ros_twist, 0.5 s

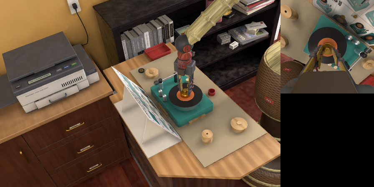R 596 -231 152, 1 0 -100, 44 -90 0, 36. Camera 1277 582 1207, -33 -63 -71, -81 57 -13

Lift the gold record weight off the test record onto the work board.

twist: {linear: {x: 0.000, y: 0.000, z: 0.000}, angular: {x: 0.00, y: 0.00, z: 0.00}}
gripper: {position: 0.010}
